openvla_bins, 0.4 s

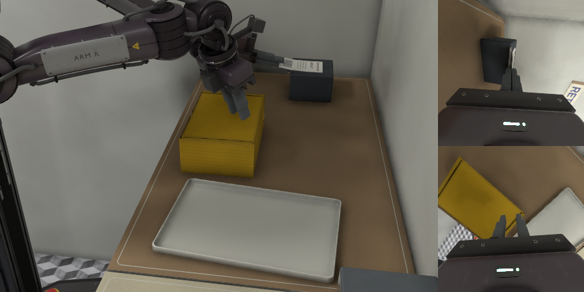R 39 -71 1005, 28 71 65, 58 41 -70, 22. L 161 -225 1380, 97 22 -5, 16 -84 -52, 0. Base. Camera 593, -1 -86 -51

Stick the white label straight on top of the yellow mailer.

128 128 128 128 128 128 51 112 105 116 128 128 128 12 128 128 128
